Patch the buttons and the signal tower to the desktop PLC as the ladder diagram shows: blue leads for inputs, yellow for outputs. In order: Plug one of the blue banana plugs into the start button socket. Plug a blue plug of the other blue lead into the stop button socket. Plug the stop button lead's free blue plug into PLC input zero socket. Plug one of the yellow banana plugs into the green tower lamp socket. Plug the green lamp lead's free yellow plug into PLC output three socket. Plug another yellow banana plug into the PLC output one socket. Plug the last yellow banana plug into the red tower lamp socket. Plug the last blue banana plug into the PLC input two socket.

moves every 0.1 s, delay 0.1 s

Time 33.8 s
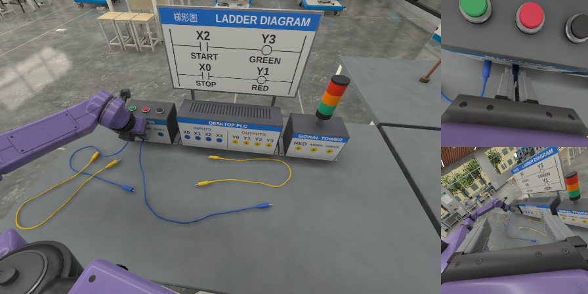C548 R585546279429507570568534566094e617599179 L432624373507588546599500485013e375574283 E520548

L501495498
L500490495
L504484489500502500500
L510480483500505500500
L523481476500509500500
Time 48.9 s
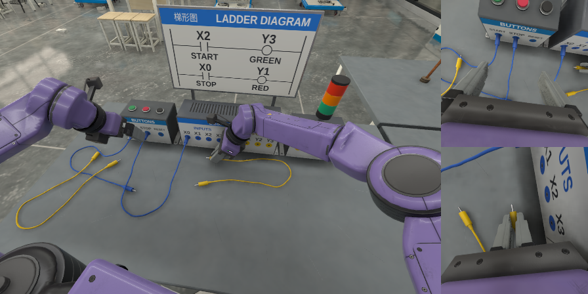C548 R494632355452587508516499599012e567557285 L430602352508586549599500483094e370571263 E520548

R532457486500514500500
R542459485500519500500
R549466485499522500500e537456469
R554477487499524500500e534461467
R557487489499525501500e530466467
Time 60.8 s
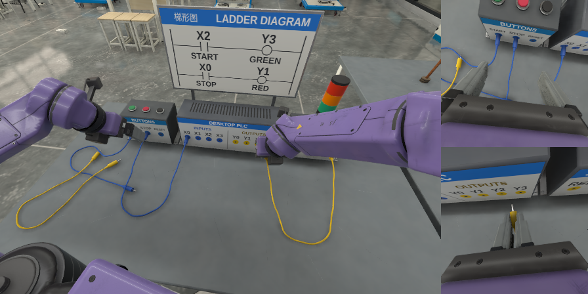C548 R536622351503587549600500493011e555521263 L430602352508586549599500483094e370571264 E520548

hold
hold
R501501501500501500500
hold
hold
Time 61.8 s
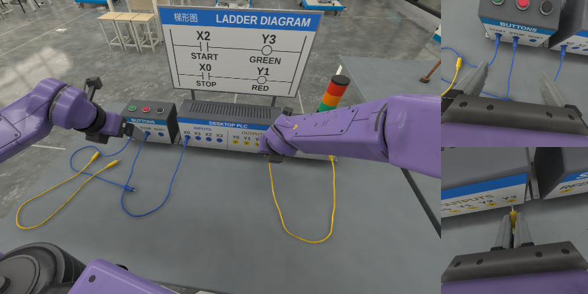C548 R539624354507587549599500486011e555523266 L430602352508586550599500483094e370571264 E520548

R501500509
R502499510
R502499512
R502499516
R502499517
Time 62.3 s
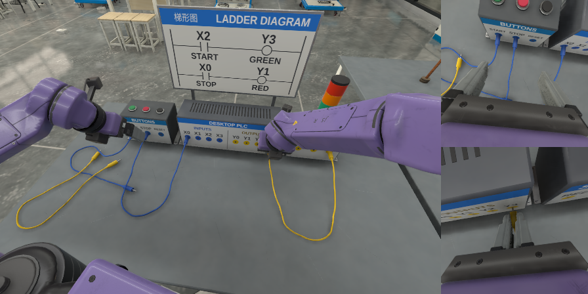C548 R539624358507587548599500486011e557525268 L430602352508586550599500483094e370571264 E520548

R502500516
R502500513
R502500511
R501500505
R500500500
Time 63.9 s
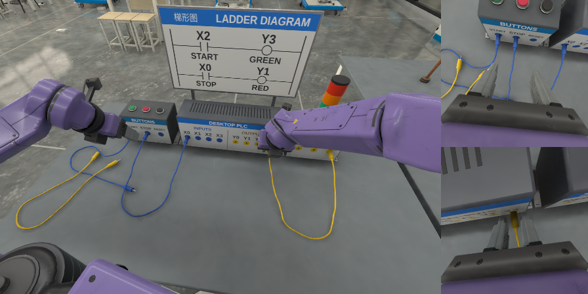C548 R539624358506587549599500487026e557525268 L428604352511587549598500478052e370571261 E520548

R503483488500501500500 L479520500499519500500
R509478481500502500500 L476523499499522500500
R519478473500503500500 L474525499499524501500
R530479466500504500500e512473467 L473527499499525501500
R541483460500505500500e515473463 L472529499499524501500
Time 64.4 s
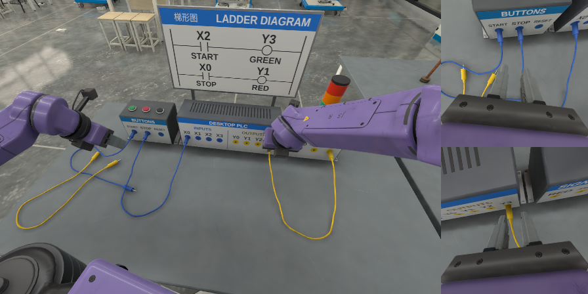C548 R544617351508587549599500485026e560518260 L419613352523587542587500452026e370572254 E520548

R550487457500506500540e517475461 L471531499499523501500
R554490454500507500540e520478460 L471532499499521501500
R557491453499507500540e521480459 L473532499500518501500
R558492453499507500535e522483458 L477528499500514500500
R558492453499507500500 L482522499500511500500
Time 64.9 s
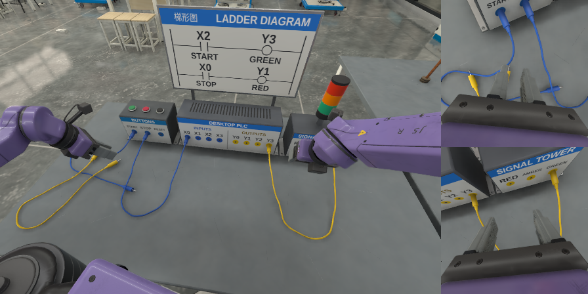C548 R564612334512587549597500476094e567509245 L409625352533588534571500430026e370572252 E520548

R558492453500507500500 L488514500
R557492453500507500500e534493454
R551493457499507500500e562506451 L498503500
R546495462499506500500e592527448
R542495467499505500500e612553445
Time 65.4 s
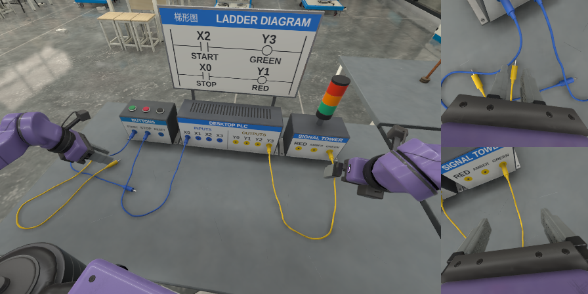C548 R584609317515587547595500468094e586508226 L406628352536588532567500426026e370573253 E520548

R541495470500505499500e615580442
R541495471501506499500e605603443
R541494471501506499500e587622446
R543494469501506499500
R545494466500507499500
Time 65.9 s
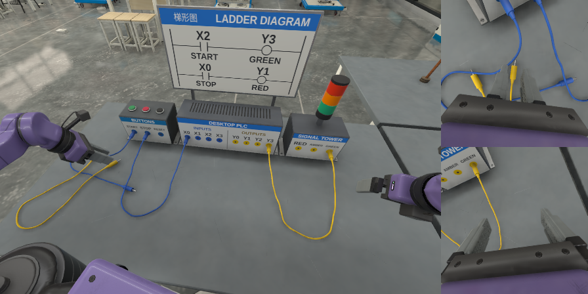C548 R599606305518586547593500464094e624546204 L406628352535588532567500426026e370573253 E520548

R548494463500507500500e517640464
R552494458499508500500e497619468
R554495455499509501500e484590468
R555496454499509500500e479559466
R549496459499508500500
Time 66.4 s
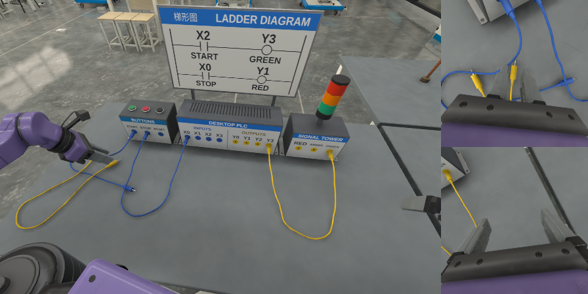C548 R618603291522586546590501456094e626590191 L406628352535588532567500426026e370573253 E520548

R540497466498506499500
R529497476498505499500
R517499486
R509500493499502500500
hold
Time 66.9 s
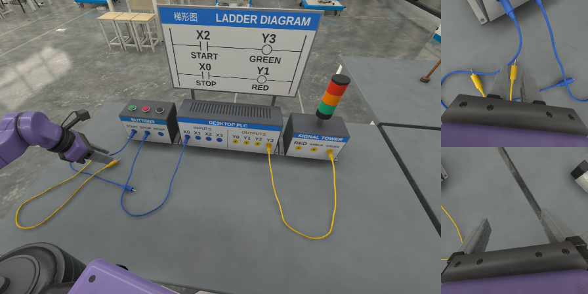C548 R628602282525586544587500451094e621596185 L406628352535588532567500426026e370573253 E520548

hold
hold
hold
L500504500
L500508500
L500515499500499500500
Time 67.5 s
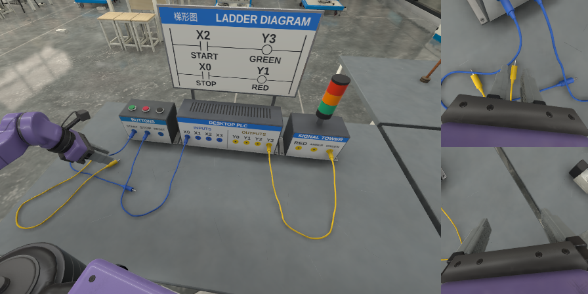C548 R629602282525586544587500451094e621596185 L406629352535588532567500426026e370573253 E520548

L500519499500498500500
L500520499e500498501
L500517499
L500512500500499501500
hold
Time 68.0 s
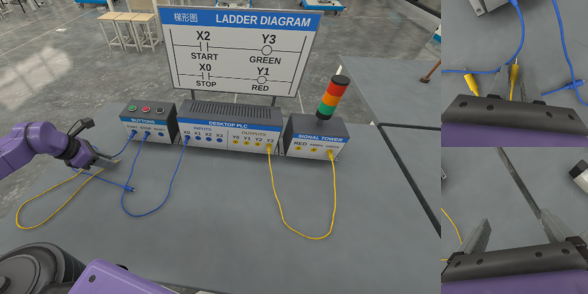C548 R629602282525586544587500451094e621596185 L406636352535588532568500427026e370573253 E520548

hold
L500500500500500500500
hold
hold
L500500500500500500474
hold
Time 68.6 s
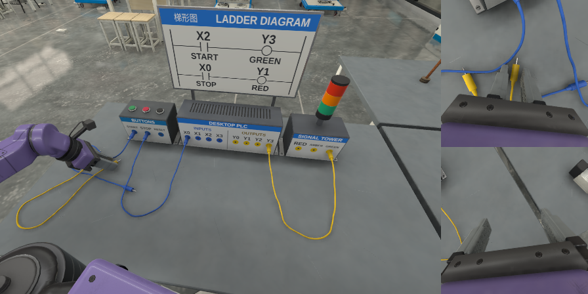C548 R629602282525586544587500451094e621596184 L406636352534588532569500427026e370573253 E520548

hold
hold
hold
hold
L500499500
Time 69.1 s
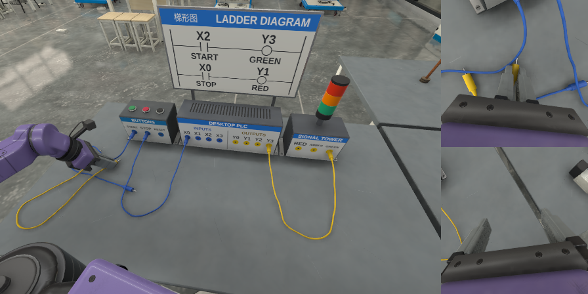C548 R629602282525586544587500451094e621596185 L406637352534588532569500427011e370573253 E520548

L500495500
L501489500
L505478500500499500500
L511468500500497500500
L520458499500494500500
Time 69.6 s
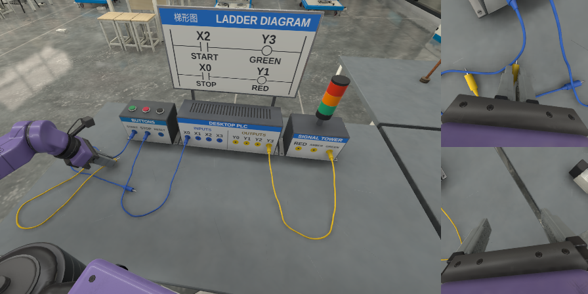C548 R629602282525586544587500451094e621596184 L407631352534588533569500428011e370573253 E520548

L528452499500492500500
L538453499500491500500
L547458499500490500500
L556470499500490500500e500496522
L563481499500490500500
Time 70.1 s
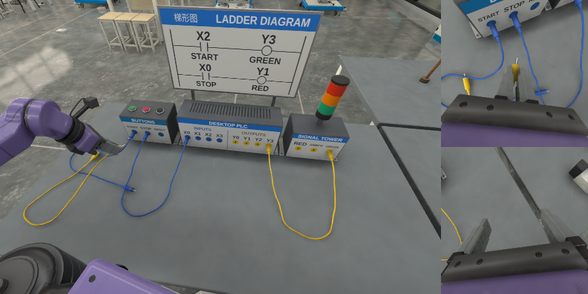C548 R629602282525586544587500451094e621596185 L421615352529588536577500437011e370572256 E520548

L567491498500490499500
L571497498500491499500
L572501498500491499500
L573502498501491500500
L573503498501491500500
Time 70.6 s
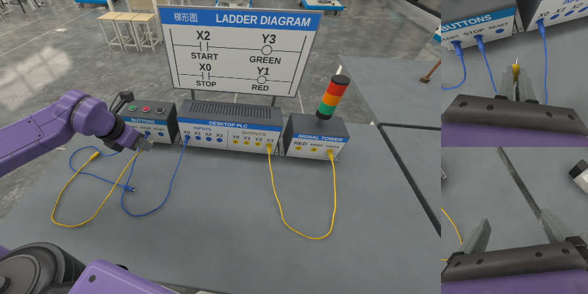C548 R629602282525586544587500451094e621596185 L448613351525589539585500447011e372573274 E520548

L574502497501491500500
L574503497500492499500
L574503497500492499500
L573503498500492499500
Re500499500 L573502498501491499500e561507565
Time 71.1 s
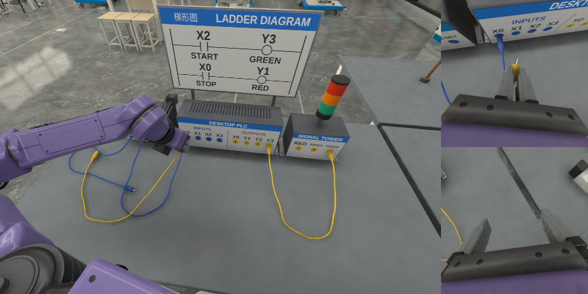C548 R629602282525586544587500451094e621596185 L477614350520589542590500457011e386575302 E520548

L574502497501491500500
L573503497500491500500
L570505498500491500500
L565507501500491499500
L556511504501490499500
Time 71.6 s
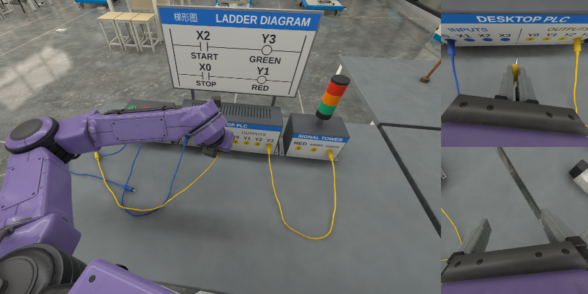C548 R629602282525587544587500451094e621596184 L504616350514589544595500468011e412576322 E520548

L547514508501489499500
L535518511501489500500
L526519513500490500500
L517518513500491500500
L511514511500493499500
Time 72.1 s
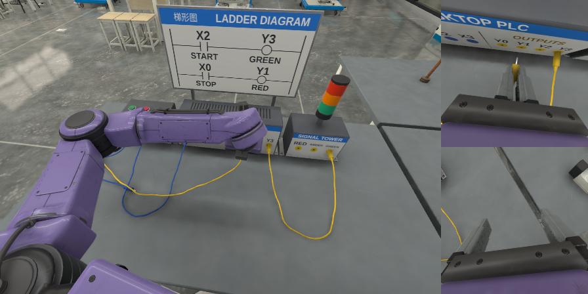C548 R629602282525587544587500451094e621596184 L518622354508588546598500482011e430577328 E520548

L506509507
hold
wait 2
L500500500
hold
hold
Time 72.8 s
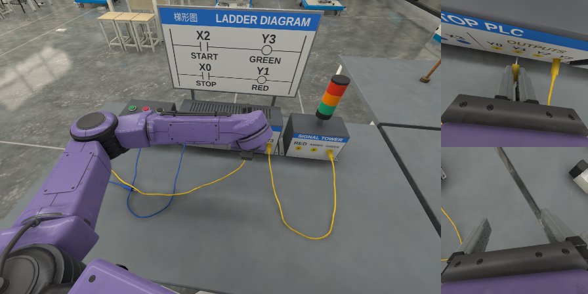C548 R629602282525586544587500451094e621596184 L520624355507588546599500486011e432579328 E520548

L500500502
L501500505
L501500507
L501500508
L501499509
L501499510
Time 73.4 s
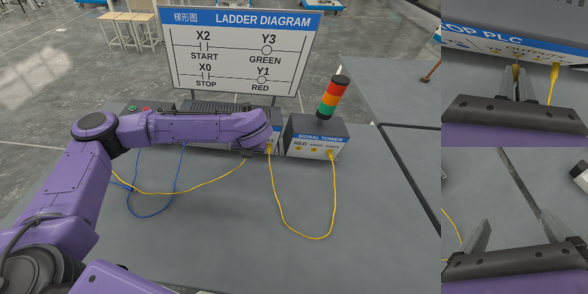C548 R629602282525586544587500451094e621596184 L520624358507588546599500486011e432579328 E520548

L502499513
L503500516
L503500516501500500500
L502500515
L502500512
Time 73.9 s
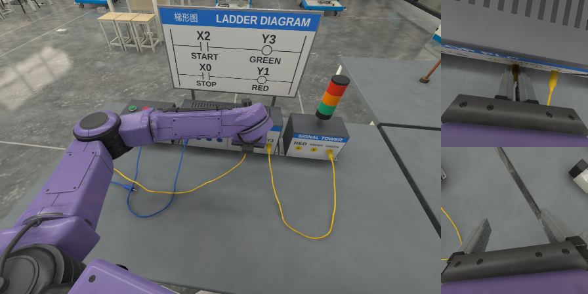C548 R629602282525586544587500451094e621596185 L521624362506589545599500486011e434579329 E520548

hold
L501500505
L500500500e499502500
L500500498e498503499
Re499502500
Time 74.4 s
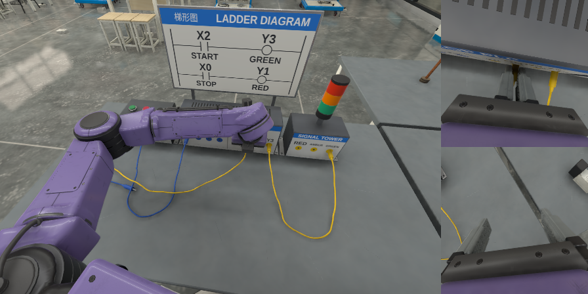C548 R629602282525587544587500451094e621595185 L521624361506588546599500486011e434578328 E520548

hold
hold
hold
hold
L500500500500500500515
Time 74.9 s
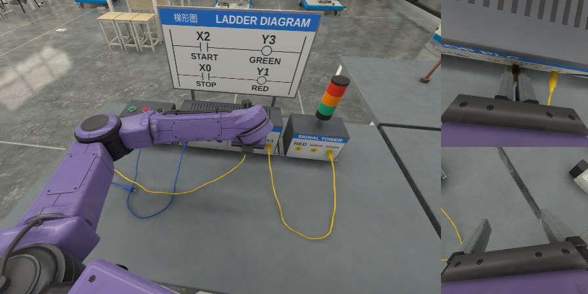C548 R629603281525587544587500451094e621597184 L521625361507588547599500486011e433580328 E520548

L500499500
L500495498
L498490495
L492484491500499500500
L484480489500497500500
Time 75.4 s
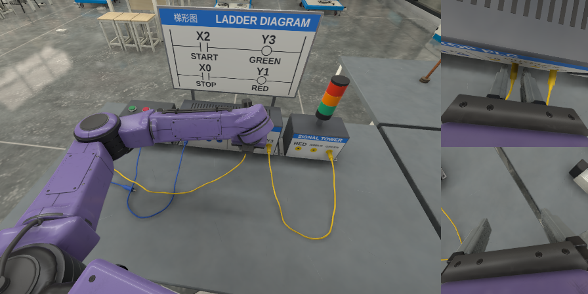C548 R629603281525587544587500451094e621597185 L520622360507588547599500486026e433579328 E520548

L470480490500493500500
L457484492500490500500
L443490495500486500500
L433496498500484500500
L426499499500482501500
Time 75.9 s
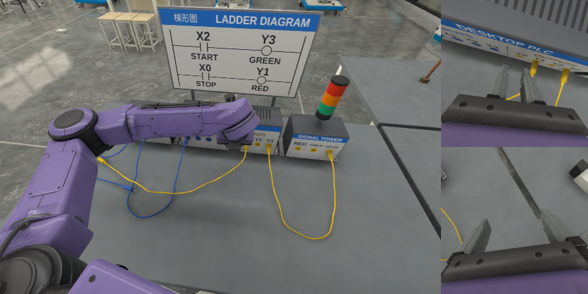C548 R629603282525587544587500451094e621597185 L504617357501588548600500499026e420575325 E520548

L423501500500481501500
L422501500501481501500
L422502500501481500500
L422502499501481500500
L422502499500481500500
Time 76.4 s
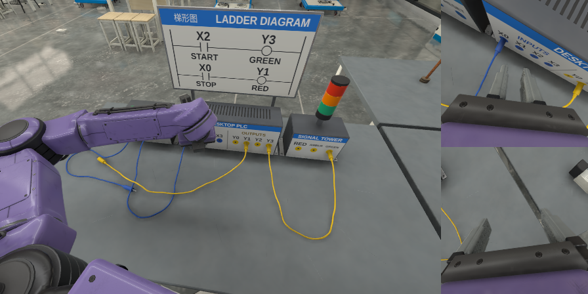C548 R629603282525586544587500451094e621597185 L475617357489587548597499523026e398574314 E520548

L422502499500481501500
L422502499500481501500
L422502499500481501500
L423501499500481501500
L423501499500481501500
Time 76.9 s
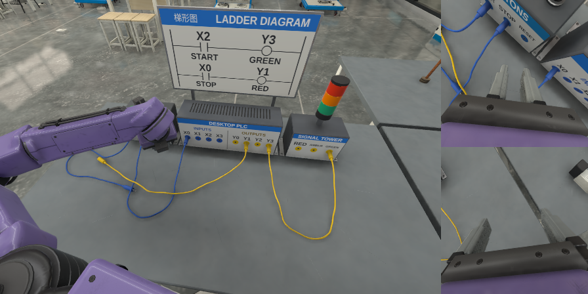C548 R629603282525586544587500451094e621597185 L445618357478587544589499546026e382574296 E520548

L423502499500481501500
L423502498500481501500
L424503498501481501500
L427506498501481501500
Re500501500 L432512498501481501500e490499466
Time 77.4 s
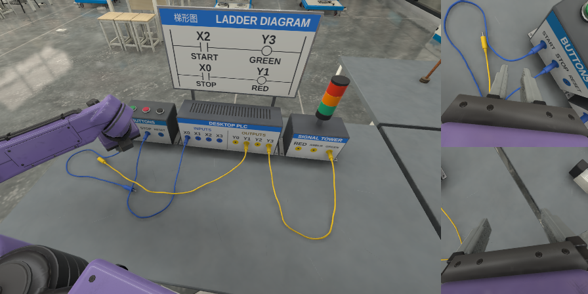C548 R629603282525586544587500451094e621597185 L416619356467587537574500567026e373575278 E520548

L440519498500481501500
L450523498500482501500
L462523499500485500500
L473520499500489500500
L485513499500493500500
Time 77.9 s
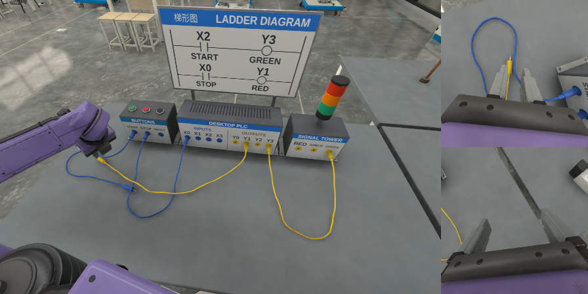C548 R629603282525587544587500451094e621597185 L397626356459587529558500582026e371575271 E520548

L492507499
hold
hold
hold
L501503494
L502506488500499500500
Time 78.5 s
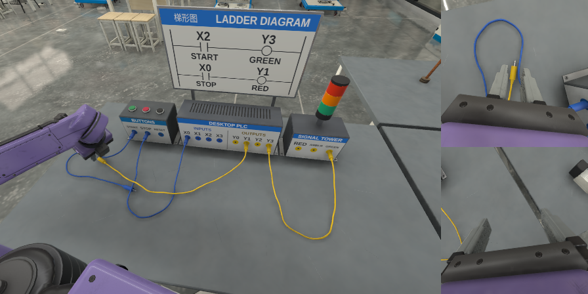C548 R629603282525586544587500451094e621597185 L395628356458587528555500584026e371575271 E520548

L502511486
L502513488
L502514494
L502514499
L502511506
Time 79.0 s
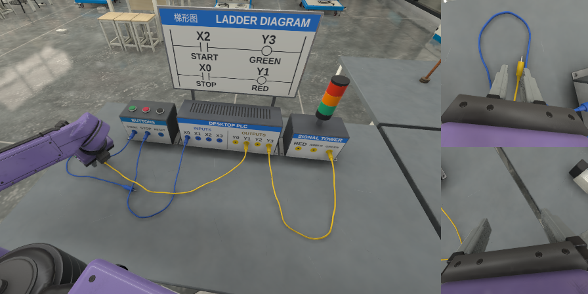C548 R629603282525586544587500451094e621597185 L395632352458587527554500584026e371575269 E520548

L502508510
L500507511
L497507510
L496506507
hold
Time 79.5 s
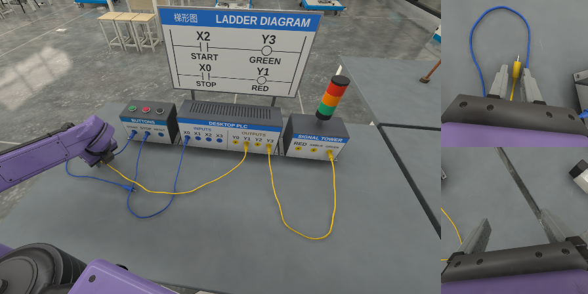C548 R629603282525586544587500451094e621597185 L395636355458587527554500584026e371575272 E520548

hold
hold
hold
L500499500500500500474
hold
hold
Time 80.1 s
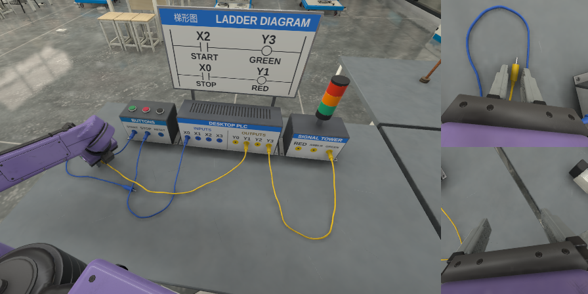C548 R629603282525586544587500451094e621597185 L395637356458587527554500584011e371576272 E520548

hold
L500497500
L500492500
L503483500500501500500
L508472499500503500500
L516461499500506501500
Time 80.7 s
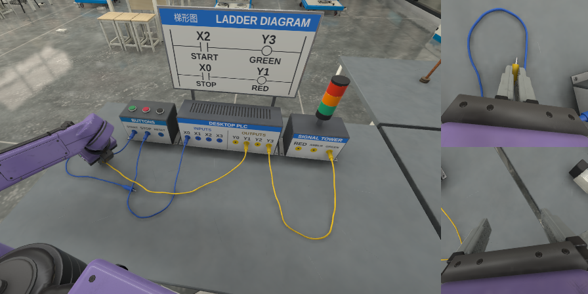C548 R629603282525586544587500451094e621597185 L395634356458587527554500584011e371575272 E520548

L525452498500510501500
L535449498500513500500
L544451498500515500500
L553461497500515500500
L561473496500514500500
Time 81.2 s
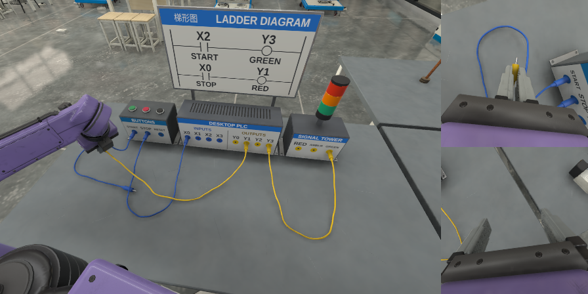C548 R629603282525586544587500451094e621597185 L407616355462586533566500575011e372575275 E520548

L568485495500513500500
L572493494500512500500
L575499494500512500500
L576502494500511500500e529500554
L577503494500511500500e536501556
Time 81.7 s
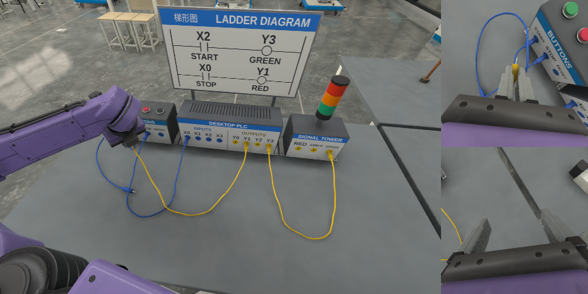C548 R629603282525586544587500451094e621597185 L433611353468586539578500563011e380573293 E520548

L577503494500511499500e542503555
L577503493499511499500
L577503493499511499500
L577503493500511499500
L577503493500511500500
